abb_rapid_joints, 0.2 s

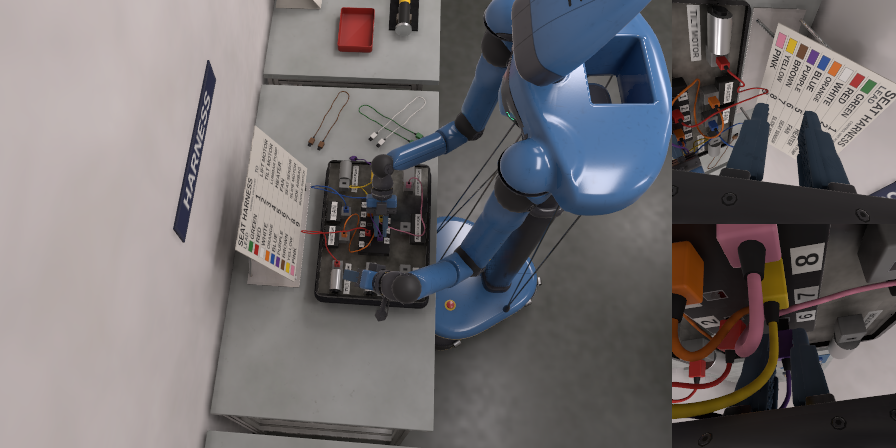R joints -29 0 99 37 -76 -61, 399 112 147, 3 69 -72, -100 3 -1, 17. L joints 37 7 128 46 -108 -106, 483 333 352, 62 -38 -68, 76 8 65, 28. Torso joints 845. Base. Camera 447 891 1986, 5 -40 -91, -100 -2 -4
T_ROB_R: MoveAbsJ [-29.1,0.2,98.7,37.5,-76.1,-61.2], vmax, fine, tool0;
T_ROB_R: g_MoveTo 16.7;
T_ROB_L: MoveAbsJ [37.4,7.3,128.3,45.6,-107.6,-105.9], vmax, fine, tool0;
T_ROB_L: g_MoveTo 27.6;
Set_torso [844.6];
Set_base [0.0,0.0,0.0];

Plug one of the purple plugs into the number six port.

T_ROB_R: MoveAbsJ [-29.1,0.1,98.5,37.5,-75.7,-61.4], vmax, fine, tool0;
T_ROB_R: g_MoveTo 0.2;
T_ROB_L: MoveAbsJ [37.5,7.3,128.4,45.6,-107.6,-105.9], vmax, fine, tool0;
Set_base [0.0,-0.1,0.0];
